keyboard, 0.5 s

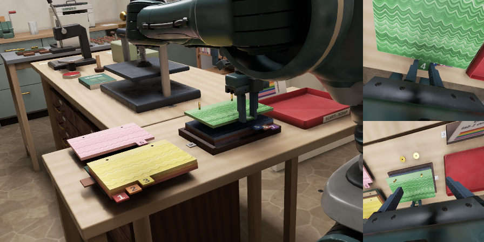R 134 217 1094, 0 100 1, 86 0 52, 110. L 153 343 924, 0 100 0, 86 0 50, 26. Base. Camera 423, -3 35 94, 100 8 0

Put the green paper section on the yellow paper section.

L> r12 x26
